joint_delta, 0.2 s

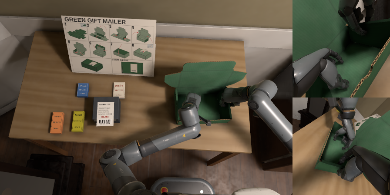R joints 23 44 -29 110 68 -75 -33, 523 -143 62, 0 -8 -100, 27 96 -8, 1, tips 15 35 122, 25 60 124, 6 44 66, -13 42 58. L joints 29 33 -60 109 11 -69 57, 520 10 18, 0 -1 -100, -96 29 -1, 37, tips 15 -9 123, 27 -81 124, 6 -44 73, -13 -40 65. Torso joints 662. Base. Camera 124 204 1213, 35 2 -94, 3 -100 -2

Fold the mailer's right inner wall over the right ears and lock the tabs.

R493498518486532507475499t505532485i497468482m500501499r500500500 L488499491485475521509497t502498501i499500500m500500500r500500499 T499 B500500500
